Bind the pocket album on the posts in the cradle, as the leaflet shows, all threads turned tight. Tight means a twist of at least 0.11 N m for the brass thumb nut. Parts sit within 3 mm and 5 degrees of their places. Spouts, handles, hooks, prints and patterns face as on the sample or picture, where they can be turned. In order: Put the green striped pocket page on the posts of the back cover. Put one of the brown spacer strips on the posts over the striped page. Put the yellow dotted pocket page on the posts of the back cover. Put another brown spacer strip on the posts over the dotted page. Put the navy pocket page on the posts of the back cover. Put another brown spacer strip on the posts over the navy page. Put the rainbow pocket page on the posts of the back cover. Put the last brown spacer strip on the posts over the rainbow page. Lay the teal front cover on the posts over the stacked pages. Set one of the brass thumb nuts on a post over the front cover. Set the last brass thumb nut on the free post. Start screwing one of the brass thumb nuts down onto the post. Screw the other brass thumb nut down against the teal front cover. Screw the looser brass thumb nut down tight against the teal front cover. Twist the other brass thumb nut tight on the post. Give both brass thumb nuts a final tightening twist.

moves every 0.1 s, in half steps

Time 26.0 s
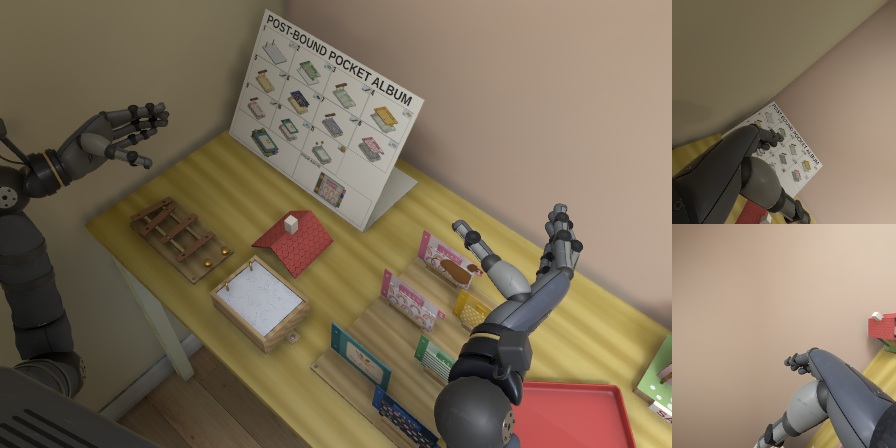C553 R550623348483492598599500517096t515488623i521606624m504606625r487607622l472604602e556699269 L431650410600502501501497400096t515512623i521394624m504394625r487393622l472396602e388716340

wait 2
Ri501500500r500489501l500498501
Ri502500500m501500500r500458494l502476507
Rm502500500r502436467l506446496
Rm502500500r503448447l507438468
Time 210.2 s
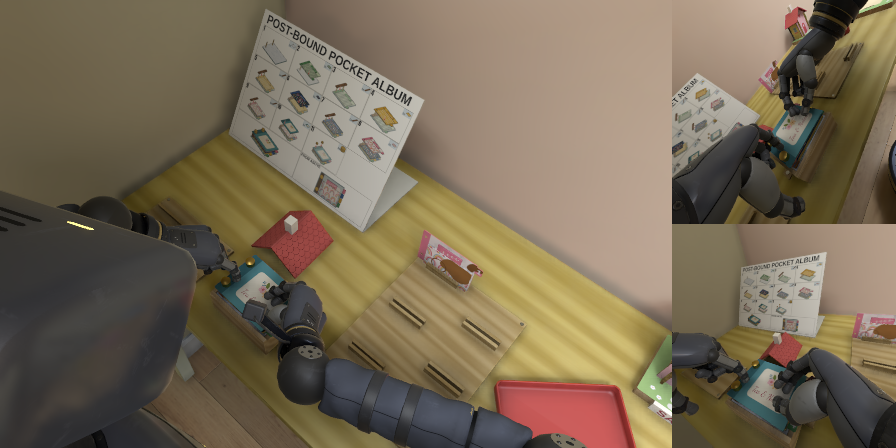C553 R475700364441571539555499584008t515535624i523558626m506558625r490540566l479539560e560659288 L449701375505600501404505474050t515498624i515409626m506456574r490460566l478461559e349647343

L485504495
L488502491
L493502488
Rm500503501 L493500488
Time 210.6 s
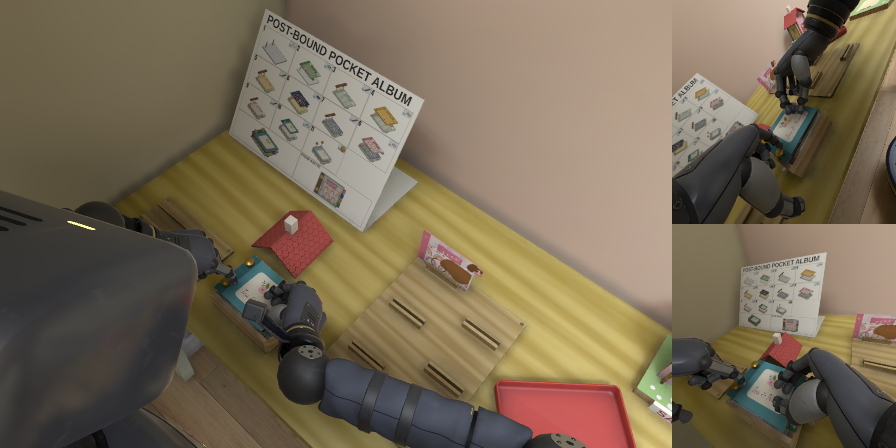C553 R475700364441571539555499584008t515535624i523558626m506558625r490540566l479539560e560659288 L447702372505600501404505474052t515498624i515405625m506456574r490460566l478461559e347645342

L488500490i500505500
L483500495i500506500
L484502502i500508500
L484500510i499509501
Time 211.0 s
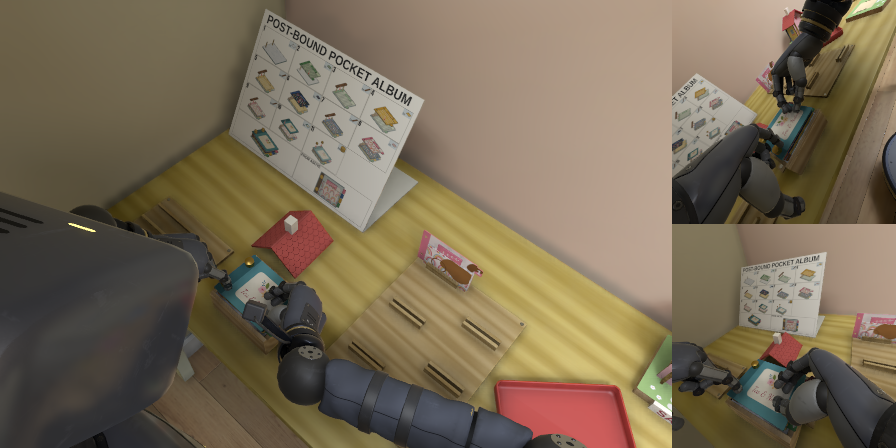C553 R475700364441571539555499584008t515535624i523558626m506559625r490540566l479539560e560659288 L444702371505600500403505474051t515498624i517406625m506456574r490460566l478461559e344642341

L485500518i498509501
L491500522i497507501
Rm500501501 L497502527i497505500
Rm500500501 L504502528503498501500i495502500
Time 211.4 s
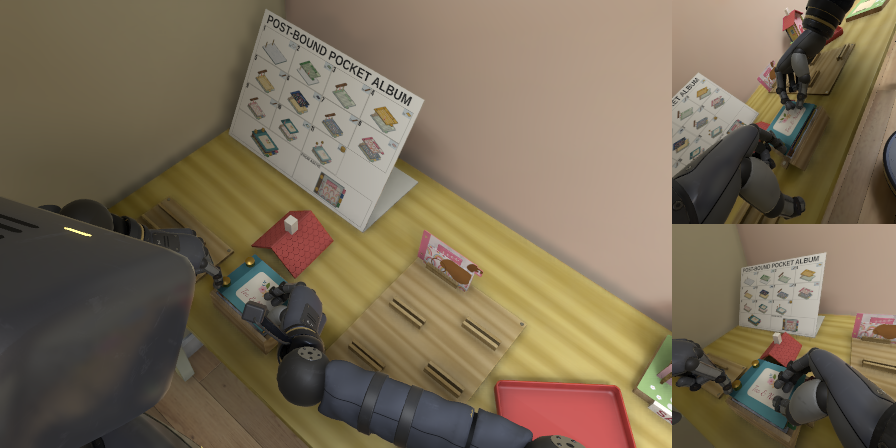C553 R475700363441571540555499584009t515535624i523558626m506560626r490540566l479539560e560659288 L443701373505600500403505475046t515498624i518417626m506456574r490460566l478461559e344640342

L510504522i495496499
Rm500500501 L514504510i495492499
L520502503i496488499
L519500495i498484499
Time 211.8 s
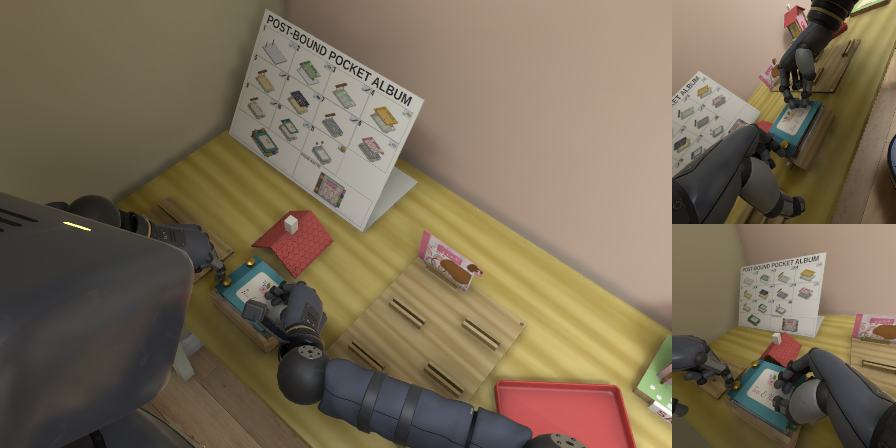C553 R475701364442571539555499583008t515535624i523558626m507558625r490540566l479539560e561659288 L445702376504600502404504474043t515498624i513422625m506456574r490460566l478461559e346643343

L517500488i499481499
L516500479i499479499
Rm499502501 L514500474i500476498
L511500471i501475497
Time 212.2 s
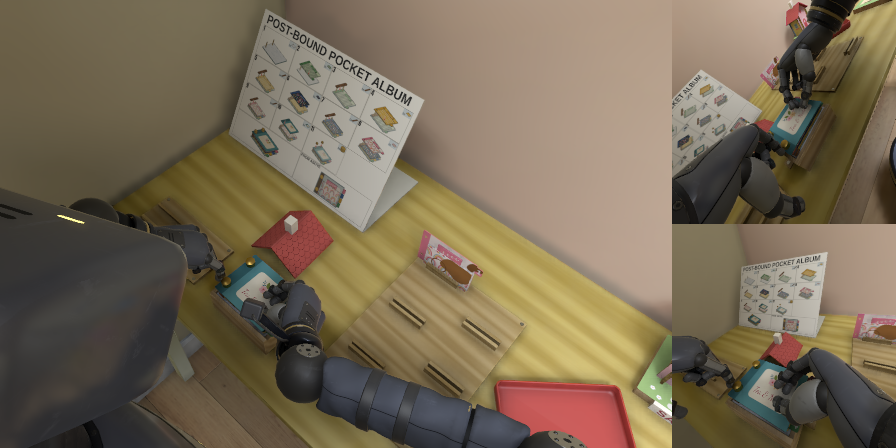C553 R475701364442571539555499584007t515535624i523558626m506557625r490540566l479539560e561659288 L444702375504600503404504472045t515498624i513419626m506456574r490460566l478461559e346643342

L510500469i502474496
Rm500503502 L507502472i503474496
L505502479i504474495
L505498490i505474495
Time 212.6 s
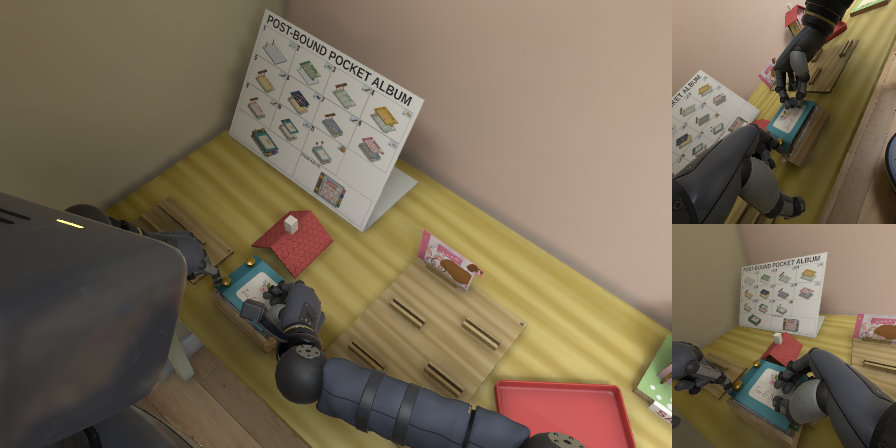C553 R474701364442571539555499584008t515535624i523558626m506558625r490540566l479539560e560659288 L442702372504600502404505472048t515498624i513413626m506456574r490460566l478461559e343640341

L504498505i505475494
L507498512i505476494
L512498515i504476494
L519498517
